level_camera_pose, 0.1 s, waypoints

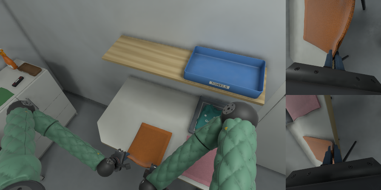R -2 1046 267, 16 77 62, -33 63 -70, 7. L -167 1045 342, 38 76 52, -33 64 -70, 7. Base. Camera 1072, -5 79 61, 100 7 0
R499762317516577562467563430007 L458761336538576552467564430007 B500500500

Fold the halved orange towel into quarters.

R500751317507590543462543418007 L459751336529590533461543418006 B500500501
